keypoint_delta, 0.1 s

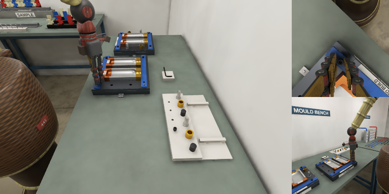R -228 412 590, 0 100 -9, -73 6 68, 17. Camera 481, 0 67 74, 100 1 0

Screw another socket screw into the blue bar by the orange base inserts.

R499493500500500499499500499
